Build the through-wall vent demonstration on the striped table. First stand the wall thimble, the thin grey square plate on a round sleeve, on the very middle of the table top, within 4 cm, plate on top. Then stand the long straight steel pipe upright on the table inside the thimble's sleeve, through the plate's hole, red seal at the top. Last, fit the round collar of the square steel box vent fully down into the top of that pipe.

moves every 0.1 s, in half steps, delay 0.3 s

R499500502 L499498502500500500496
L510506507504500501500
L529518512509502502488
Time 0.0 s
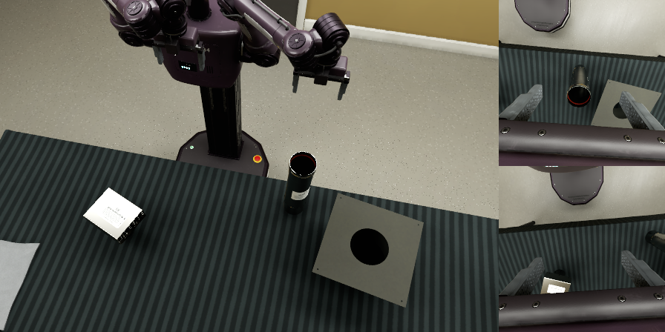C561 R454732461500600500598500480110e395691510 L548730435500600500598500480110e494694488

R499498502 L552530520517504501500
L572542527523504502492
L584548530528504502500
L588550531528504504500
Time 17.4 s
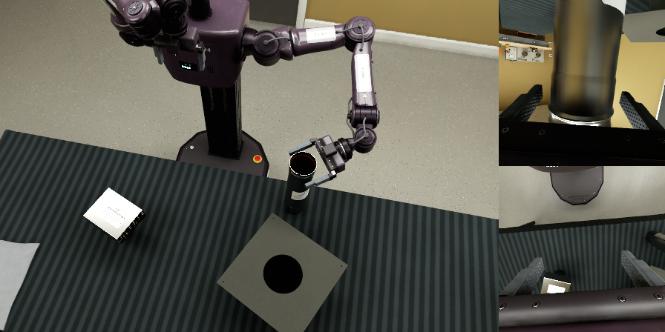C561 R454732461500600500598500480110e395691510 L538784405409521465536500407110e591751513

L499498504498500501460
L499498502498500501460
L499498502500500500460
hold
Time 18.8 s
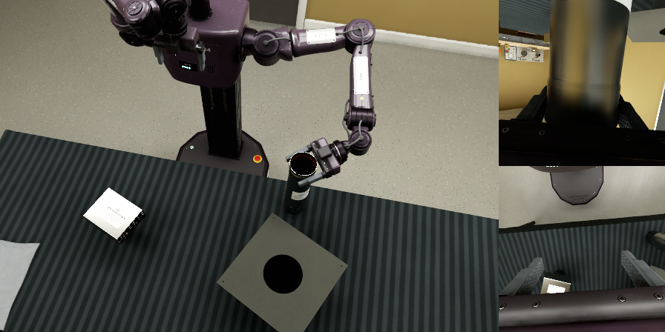C561 R454732461500600500598500480110e395691510 L535785404409520465536500407081e591752512

L497398503498498499500
L497398497498496501500
L496402478498492501500
L495410456498488501500
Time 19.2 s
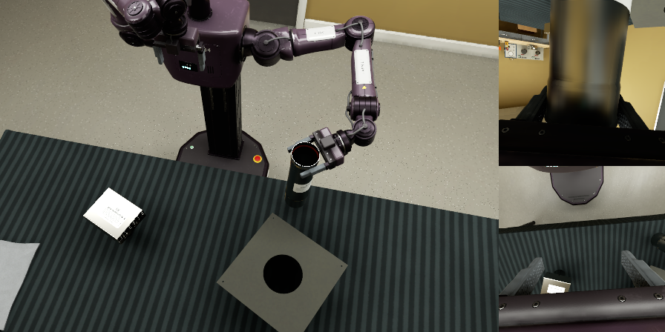C561 R455732461500600500598500480110e395691510 L535768404409521465536500407081e590751514

L493426433498484501500
L492442421498480501500
L493462431500480500500
L496478449500484500500e495532439
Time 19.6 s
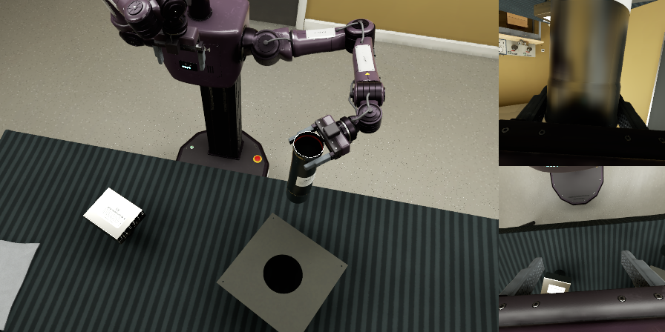C561 R455732461500600500598500480110e395691510 L535748397412521458543499410081e590750510

L498482457498486501500e487564420
L499486461498486501500e479576408
L494490452500486500500
L487490427500480500500
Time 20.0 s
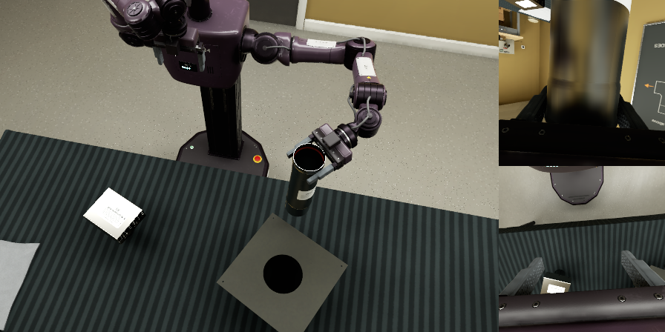C561 R454732461500600500598500480110e395691510 L534742383417521448553500415081e590755496

L479486406500476500500
L475490401500474500500
L475496401500472500500
L478502402500472500500
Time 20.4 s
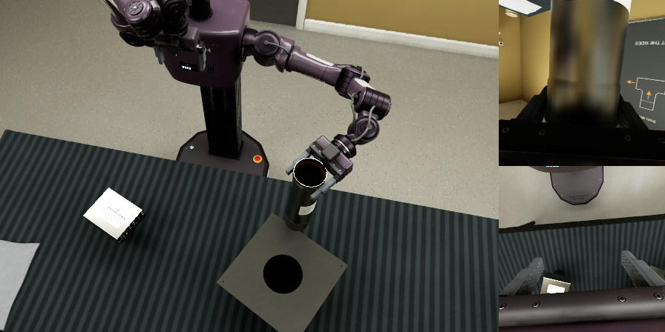C561 R455732461500600500598500480110e395691510 L533740367426521437565499424081e584767477

L477506407500472500500
L479508412500472500500
L480506425500476500500
L484504446498484501500
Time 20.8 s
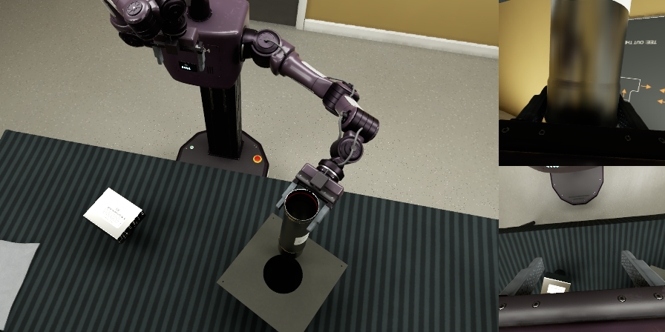C561 R454732461500600500598500480110e395691510 L528740345439522424578499438081e574767461

L491500469498490501500
L497498490
hold
hold
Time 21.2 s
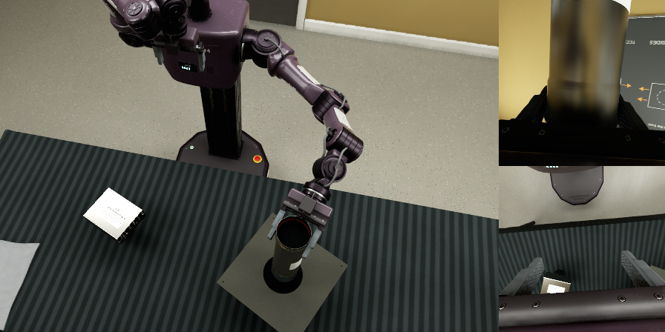C561 R454732461500600500598500480110e395691510 L524742330451522416586499450081e565767452

hold
L497516503
L497538503
L499560504
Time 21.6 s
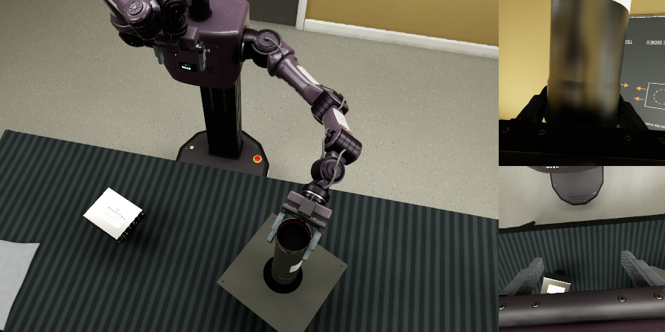C561 R455732461500600500598500480110e395691510 L524742329452521415587499451081e564766451

L500572506502500499500
L500578506
L499578504
L497578505502500499500
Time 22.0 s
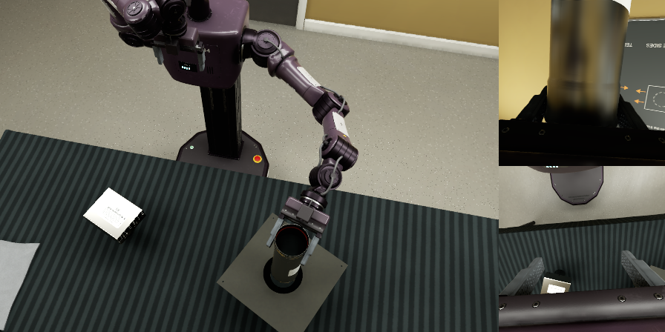C561 R454732461500600500598500480110e395691510 L524750329452521415587499451081e566771454

L497578505
L497572505
L499564504
L499546504
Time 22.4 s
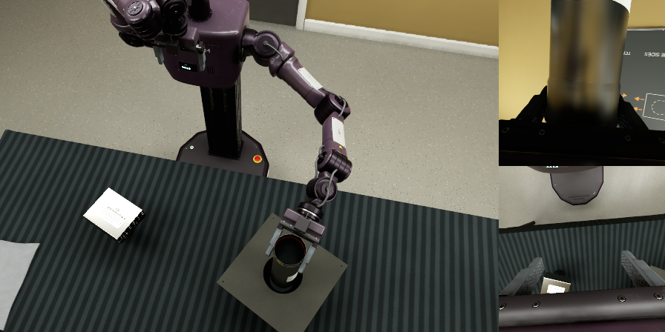C561 R455732461500600500598500480110e395691510 L524771329452523415587499451081e569779458

L497528505
L497510505
L497500505
hold
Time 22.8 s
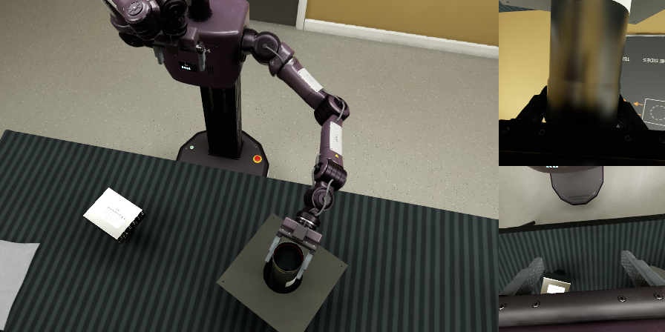C561 R455732461500600500598500480110e395691510 L525784329452523415587499451081e570784461

hold
L499498504500500500529
hold
hold
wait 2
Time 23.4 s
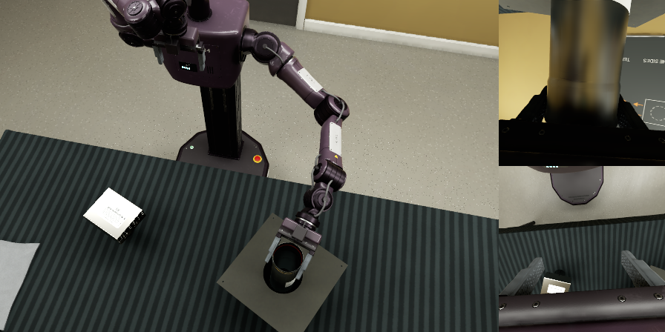C561 R454732461500600500598500480110e395691510 L525785329452523415587499451081e570785461

hold
hold
hold
L508492521
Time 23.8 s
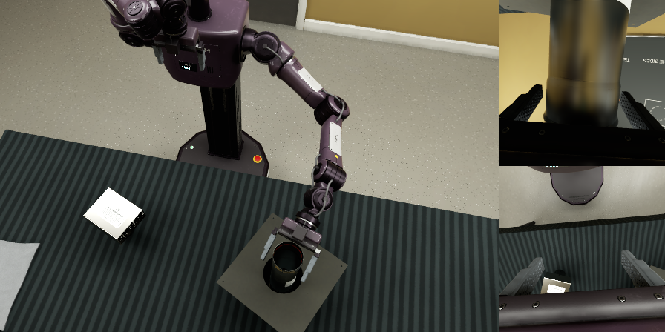C561 R454732461500600500598500480110e395691510 L525785329452523415587499451110e570785461

L521488542
L536480565
L540478580
L529480592495502497500
L505488596490506493492e557424590
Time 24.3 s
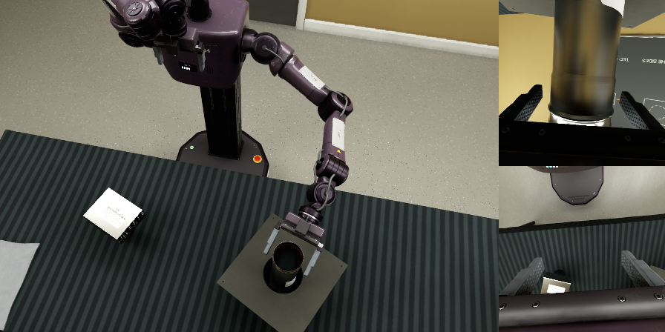C561 R454732461500600500598500480110e395691510 L528784334452523415587499451110e573784465

L465502587483512486500e541408569
L433516578477518484500
L421524571474518483500
L418524568474518483500
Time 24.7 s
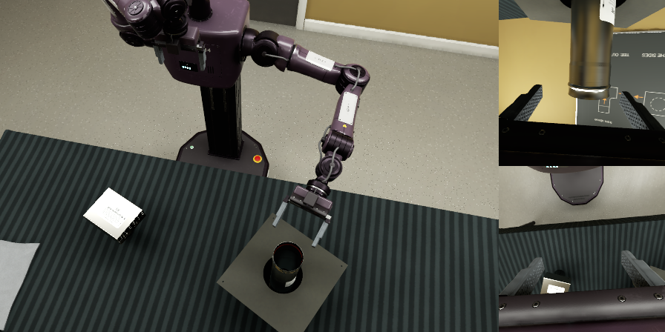C561 R455732461500600500598500480110e395691510 L533780351452521415586495450110e586773484

L418524563474518481500
L417526559474516481491
L414528554474516483500
L412528549474518483500
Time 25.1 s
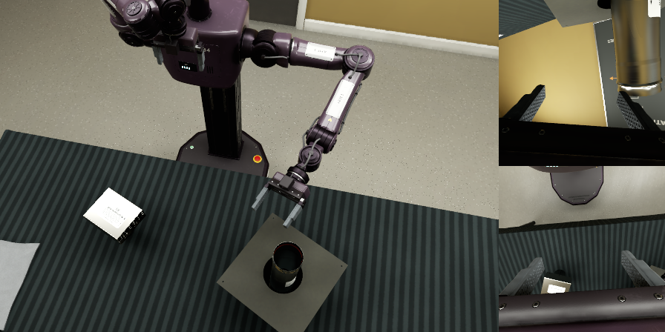C561 R454732461500600500598500480110e395691510 L517785367443513419577474442102e589760491

L410530543474518481500
L409532537472516481492
L410532533472516483500
L410532528474516483500
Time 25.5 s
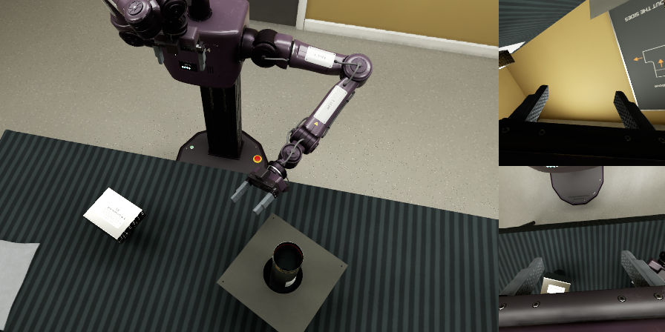C561 R455732461500600500598500480110e395691510 L496792379434505425563450441093e589767489

L411532524474514481500
L411534522472514481500
L414536521472516481500
L416536520472514481500
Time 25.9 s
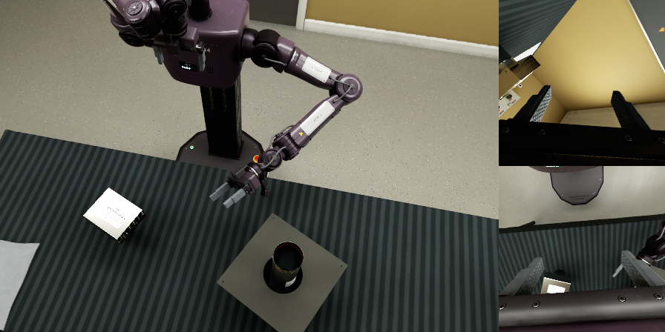C561 R454732461500600500598500480110e395691510 L476800386426500433548430446085e584785484

L420534519472514481500
L422534519472514481500
L426534519472514483500
L429534521472512483500
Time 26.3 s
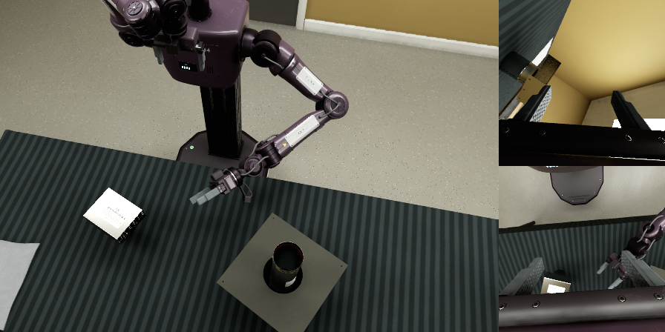C561 R454732461500600500598500480110e395691510 L458808389419498442532414459085e574800478

L434534523472512481500
L439532526472512481500
L443532527472512483500
L449528525475510484500
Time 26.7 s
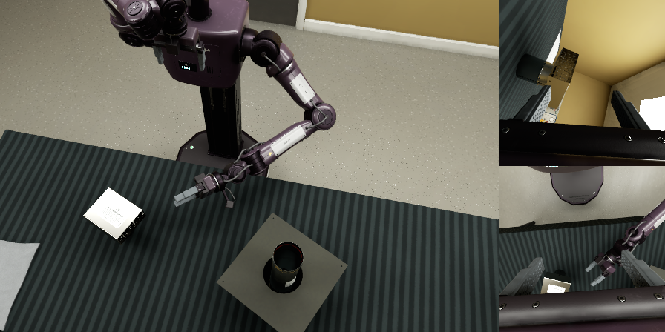C561 R454732461500600500598500480110e395691510 L443815392414497450518405474085e564807473

L462520519480508489500
L473514514488506493500
L486508510493504496500
hold
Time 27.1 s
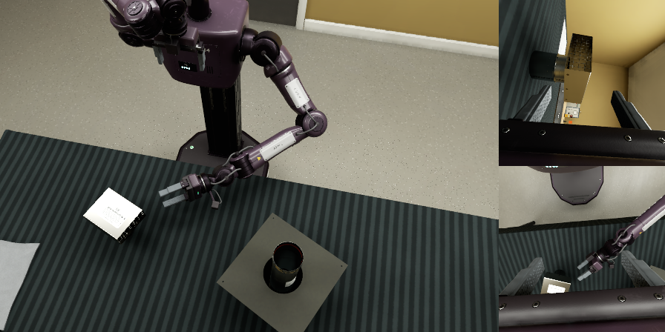C561 R454732461500600500598500480110e395691510 L430823398409499459503400496085e557811468

L501498502
hold
hold
hold
L498500501
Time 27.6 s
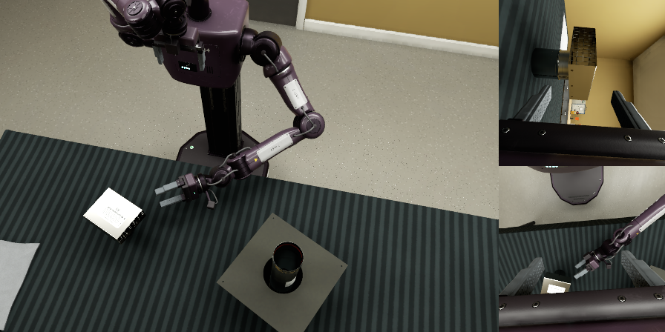C561 R454732461500600500598500480110e395691510 L427824399408499461500400501085e555811467

hold
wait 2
L482498495
L461500486500500500493
L446500480
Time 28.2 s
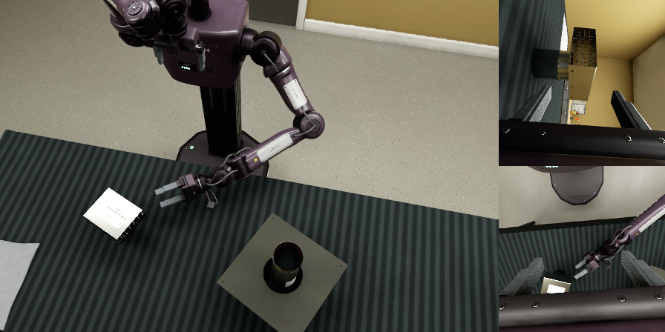C561 R454732461500600500598500480110e395691510 L427824399408500461500400500085e555811467

L439500476501498498487
L438498474
L441498476
L451498481
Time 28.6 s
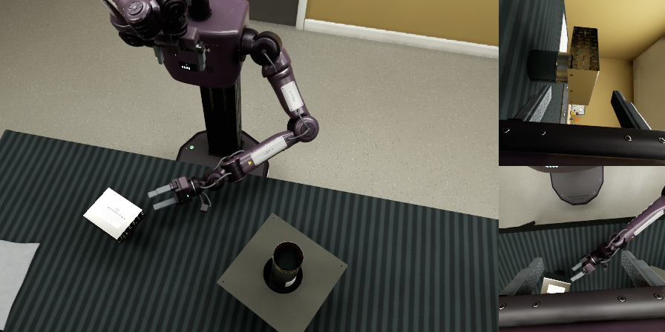C561 R455732461500600500598500480110e395691510 L420824396408499461501400500085e548813464

L461498488
L479498494
hold
hold
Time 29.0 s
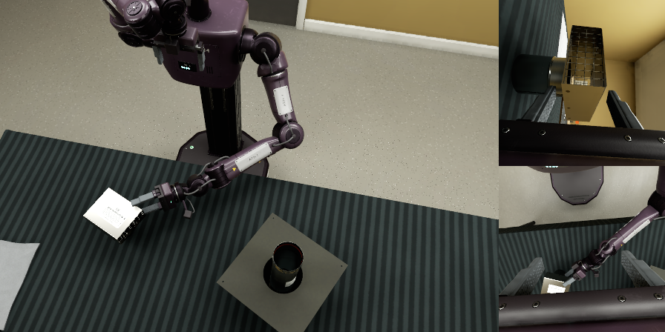C561 R454732461500600500598500480110e395691510 L408825390408500460500400500072e536815459

L501498504500500500462
hold
hold
hold
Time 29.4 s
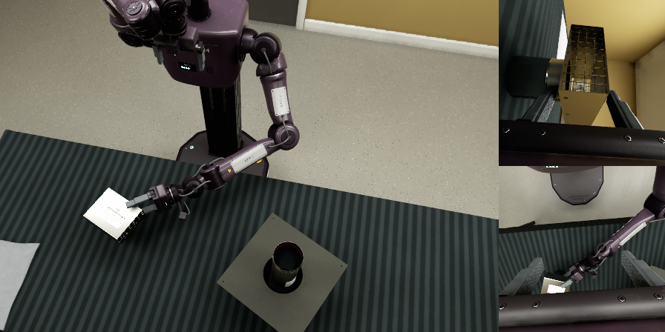C561 R454732461500600500598500480110e395691510 L405824389408501460500400500072e533815458

hold
hold
hold
hold
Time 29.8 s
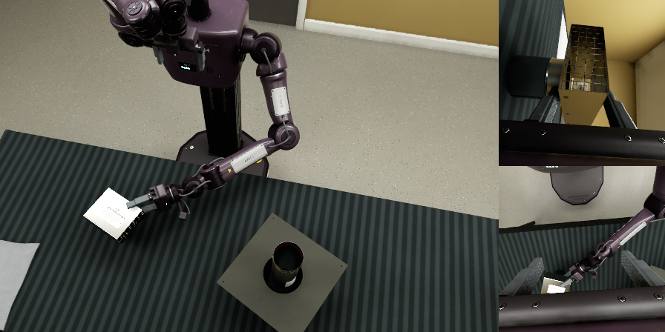C561 R454732461500600500598500480110e395691510 L405824389408501460500400500054e533815458

L501476502
L502450499
L511418495
L523404493497498503500
L540400488497492503500
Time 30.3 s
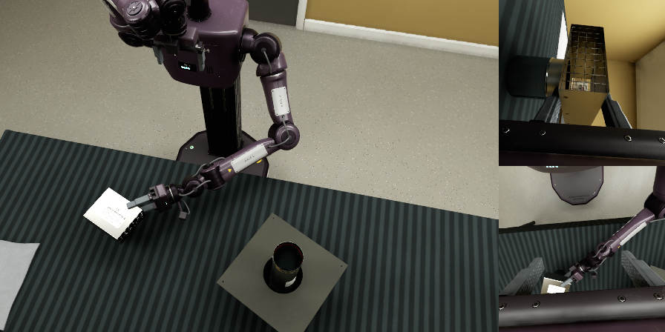C561 R454732461500600500598500480110e395691510 L405823389408501460499400499052e533814457

L555404482499490502500
L564410477499488502500
L567414474499488502500e544464495
L567416474499488502500
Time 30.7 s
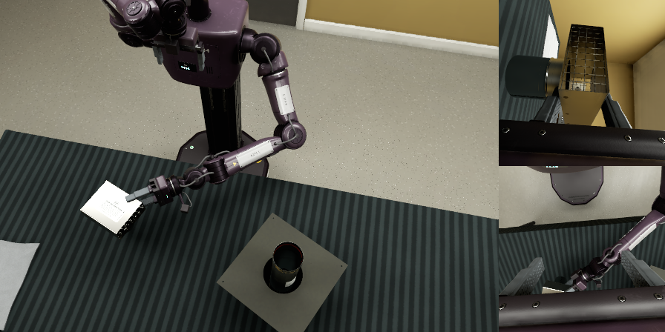C561 R454732461500600500598500480110e395691510 L409807387409501459499400500052e539809455

L567414474499486502500
L568416476498486501500
L570414475498488501500
L570416475499488502500
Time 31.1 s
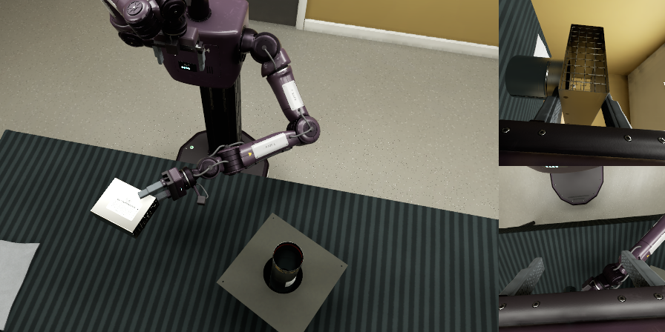C561 R454732461500600500598500480110e395691510 L425786381414501449499400500052e549801454

L568414476499486502500
L568416476498486501500
L568416476498486501500
L572420475499486502500
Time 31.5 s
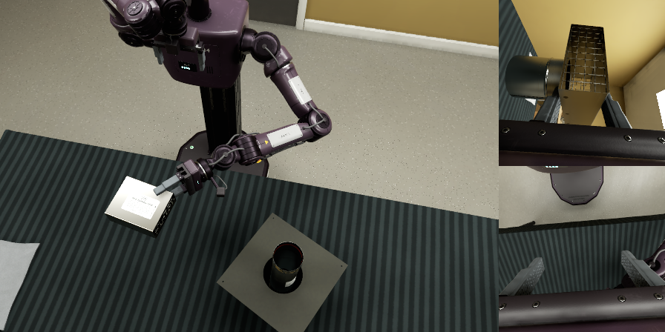C561 R454732461500600500598500480110e395691510 L439770376419501442499400500052e558793455

L580424475499486502500
L586436473498484501500
L592446473498482501500
L598460471498480501500
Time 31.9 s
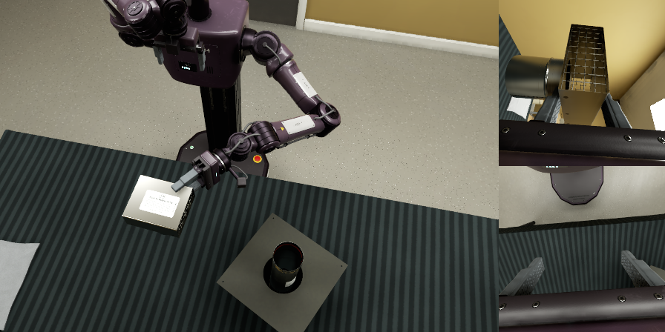C561 R455732461500600500598500480110e395691510 L455753370425500434500400500052e563785455

L602470472499480502500e536476531
L605482474499480502500e535478534
L607490473498480501500
L607498473498480501500
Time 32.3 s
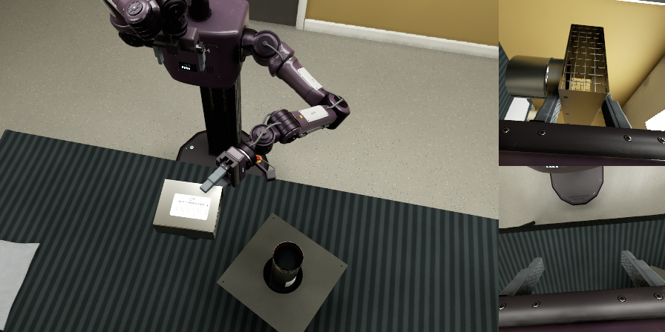C561 R455732461500600500598500480110e395691510 L478740362436500423500400500052e570779459

L607498473498480501500
L607500475500480500500
L605500476500480500500
L600506477498480501500
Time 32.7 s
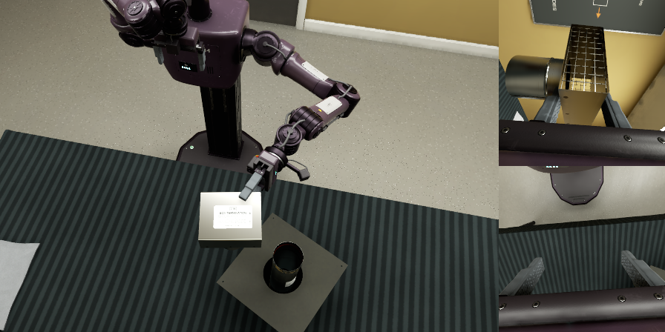C561 R455732461500600500598500480110e395691510 L502738356448500415500400500052e578775468

L588514481498482501500
L554524491
L520530498498496501500
L501520502
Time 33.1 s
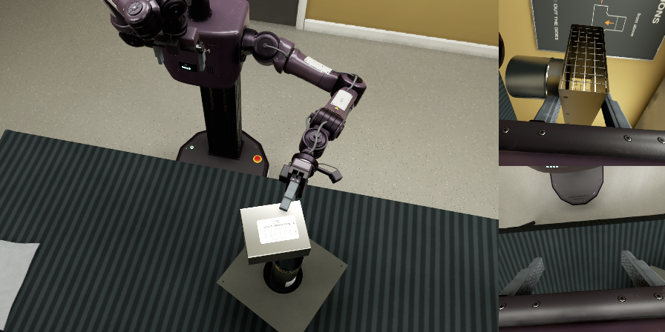C561 R455732461500600500598500480110e395691510 L523739350460500409500400499052e582772475

hold
hold
hold
L499496504
